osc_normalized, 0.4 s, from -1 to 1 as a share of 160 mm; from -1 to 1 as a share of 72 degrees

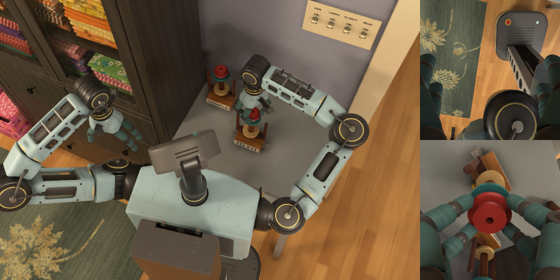R 431 -80 191, 1 0 -100, -75 67 -1, 32, tips 19 -24 130, 19 24 130, -19 22 130, -19 -23 131. L 178 274 327, 0 0 -100, 0 -100 0, 112, tips 19 66 131, 19 -66 131, -19 -66 131, -19 66 131. Base. Camera -312 -171 1361, 46 15 -88, 24 -97 -4

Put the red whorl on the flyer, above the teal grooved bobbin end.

[0.003, -0.009, -0.002, 0.003, 0.006, -0.717, 0.70, 0.000, 0.000, 0.000, 0.000, 0.005, -0.001, 0.000, 0.000, 0.000, 0.000, -0.001, 0.000, 0.000, 0.000, 0.000, 0.000, 0.000, 0.000, -1.00, 0.000, 0.000, 0.000, 0.000, 0.000, 0.000, 0.000, 0.000, 0.000, 0.000, 0.000, 0.000, 0.000, 0.000, 0.000]
